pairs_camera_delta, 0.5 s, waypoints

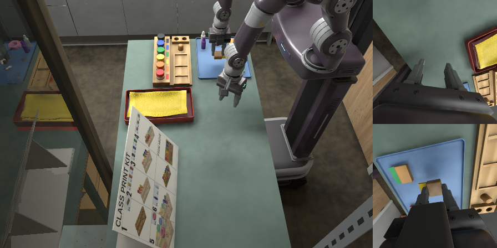R 148 -337 1523, 0 59 81, -100 2 -2, 36. L 162 -92 1237, 1 59 81, -83 -44 33, 50. Base. Camera 1120, 0 -58 -81

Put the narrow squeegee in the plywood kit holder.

R: position x=-143 y=+76 z=-49 rotation rx=-0.2 ry=-0.2 rz=+0.1 grip=-7 | L: position x=+0 y=+0 z=+0 | base forward=+0 left=+0 turn_left=+0.0
